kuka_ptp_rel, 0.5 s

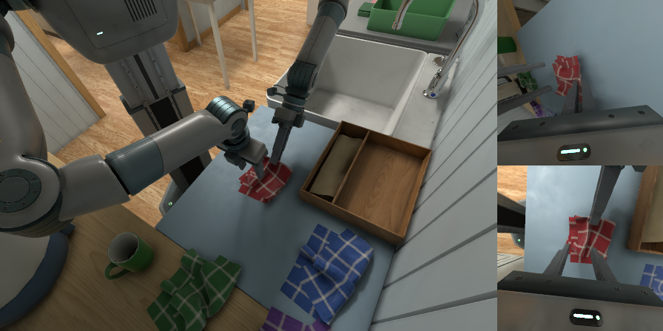R joints 67 9 -101 104 -112 71 -14, 421 109 70, -9 19 -98, 92 38 -1, 54. L joints 30 64 -76 122 50 -32 82, 412 202 33, 24 -57 -79, -30 73 -62, 9. Torso joints 881. Base. Camera 802 -78 669, -54 25 -81, 55 83 -11

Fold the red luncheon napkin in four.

R: PTP_REL {A1 -2.18, A2 -1.09, A3 -1.20, A4 -2.92, A5 -1.84, A6 -1.54, A7 -0.91}
L: GRIP(5.2)
